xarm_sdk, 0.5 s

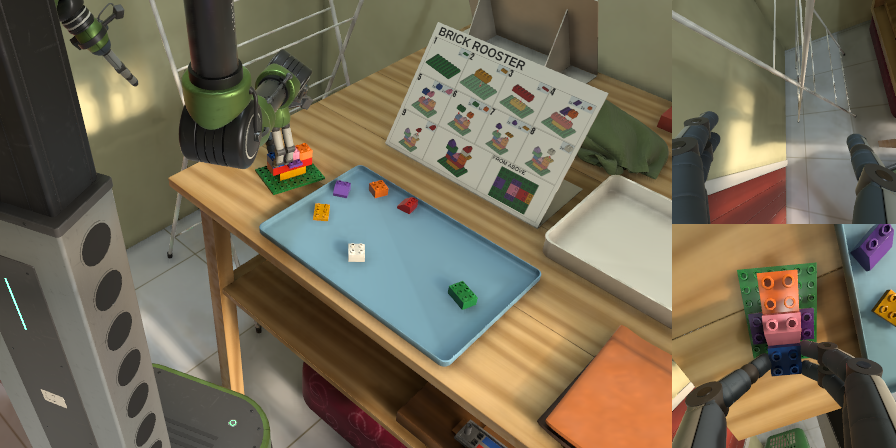R 446 -127 66, -1 -3 -100, -63 -77 3, 25, tips 0 -20 145, 12 22 146, -12 22 146. L 487 281 193, 66 10 -74, -42 -78 -47, 126, tips 0 75 145, 12 -74 147, -12 -74 147. Base. Camera -657 -661 951, 71 25 -66, 36 -93 4
right.set_servo_cartesian([445.6, -127.4, 66.4, 178.1, -0.5, -39.4])
right.set_gripper_position(169)
right.move_thumb(0.0, -19.9, 144.7)
right.move_index(11.5, 22.3, 146.3)
right.move_middle(-11.5, 22.2, 146.0)
left.set_servo_cartesian([487.2, 281.3, 193.4, -147.6, -28.2, -45.0])
left.set_gripper_position(850)
left.move_thumb(0.0, 75.2, 145.4)
left.move_index(11.5, -74.1, 146.5)
left.move_middle(-11.5, -74.1, 146.5)
base.move(0.0, 0.0, 0.0)

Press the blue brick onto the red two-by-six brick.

right.set_servo_cartesian([443.4, -127.5, 59.4, 179.6, -0.6, -39.4])
right.set_gripper_position(69)
right.move_thumb(0.0, 7.0, 131.7)
right.move_index(11.5, 0.1, 138.0)
right.move_middle(-11.5, 1.1, 138.7)
left.set_servo_cartesian([486.1, 281.4, 193.9, -147.6, -28.2, -45.0])
base.move(-0.1, 0.0, 0.0)
